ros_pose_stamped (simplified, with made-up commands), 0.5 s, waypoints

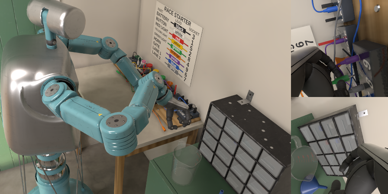R 477 -370 296, 4 -50 -87, 100 9 0, 12, tips 17 28 107, 17 66 108, 7 43 74. L 630 212 85, 17 84 -52, -99 16 -6, 1, tips 17 -35 107, 19 -56 108, 7 -45 62. Base. Camera 11 -1044 994, 34 75 -58, 93 -35 9
right_pose: {position: {x: 0.4773, y: -0.3699, z: 0.2963}, orientation: {x: 0.651, y: 0.714, z: -0.176, w: 0.191}}
right_gripper: {position: 0.0120}
right_thumb: {thumb_x: 0.0172, thumb_y: 0.0278, thumb_z: 0.1066}
right_index: {index_x: 0.0173, index_y: 0.0665, index_z: 0.1078}
right_middle: {middle_x: 0.0066, middle_y: 0.0431, middle_z: 0.0737}
left_pose: {position: {x: 0.6297, y: 0.2118, z: 0.0849}, orientation: {x: -0.574, y: 0.655, z: 0.299, w: 0.389}}
left_gripper: {position: 0.0007}
left_thumb: {thumb_x: 0.0174, thumb_y: -0.0346, thumb_z: 0.1067}
left_index: {index_x: 0.0187, index_y: -0.0557, index_z: 0.1084}
left_middle: {middle_x: 0.0068, middle_y: -0.0449, middle_z: 0.0622}
base: {forward: 0.0000, left: 0.0000, turn_left: 0.000}

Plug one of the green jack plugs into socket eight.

right_pose: {position: {x: 0.4774, y: -0.3699, z: 0.2962}, orientation: {x: 0.651, y: 0.714, z: -0.176, w: 0.191}}
right_thumb: {thumb_x: 0.0171, thumb_y: 0.0277, thumb_z: 0.1066}
right_index: {index_x: 0.0171, index_y: 0.0671, index_z: 0.1081}
right_middle: {middle_x: 0.0066, middle_y: 0.0431, middle_z: 0.0738}
left_pose: {position: {x: 0.6280, y: 0.2118, z: 0.0737}, orientation: {x: -0.577, y: 0.651, z: 0.296, w: 0.394}}
left_gripper: {position: 0.0000}
left_thumb: {thumb_x: 0.0184, thumb_y: -0.0416, thumb_z: 0.1038}
left_index: {index_x: 0.0196, index_y: -0.0504, index_z: 0.1060}
left_middle: {middle_x: 0.0068, middle_y: -0.0449, middle_z: 0.0621}
